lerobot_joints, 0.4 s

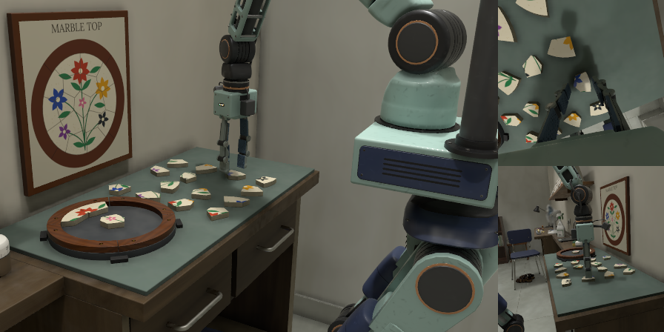R joints 11 46 -11 105 17 30 -18, 484 -162 53, 0 0 -100, -27 -96 0, 52. Torso joints 368. Base. Camera -116 1009 468, 41 -86 -31, -90 -44 4
{"j1.pos": 10.8, "j2.pos": 46.0, "j3.pos": -11.3, "j4.pos": 105.5, "j5.pos": 16.7, "j6.pos": 29.9, "j7.pos": -17.5, "grip.pos": 38, "t1.pos": 368.2, "forward.pos": 0.0, "left.pos": 0.0, "turn_left.pos": 0.0}

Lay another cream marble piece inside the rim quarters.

{"j1.pos": 11.3, "j2.pos": 47.6, "j3.pos": -10.7, "j4.pos": 105.2, "j5.pos": 17.0, "j6.pos": 28.5, "j7.pos": -17.8, "grip.pos": 38, "t1.pos": 368.3, "forward.pos": 0.0, "left.pos": 0.0, "turn_left.pos": 0.0}
